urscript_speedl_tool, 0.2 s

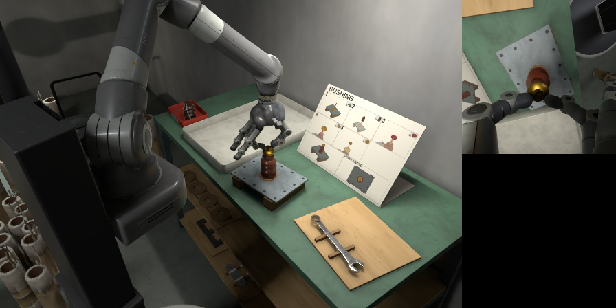R 83 706 1029, 0 100 0, -97 0 -23, 19, tips 0 -23 158, 30 116 164, 0 19 160, -30 113 167. Base. Camera 885, -4 58 82, 100 6 0

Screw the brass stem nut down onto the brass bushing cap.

speedl(in_tool([0.006, -0.002, 0.002, -0.01, 0.00, -1.76]), a=5)
rq_move(225)
set_thumb([0.000, 0.000, 0.000])
set_index([0.000, 0.019, -0.015])
set_middle([0.000, 0.000, 0.000])
set_ring([0.000, 0.017, -0.016])
set_base([0.000, 0.000, 0.00])
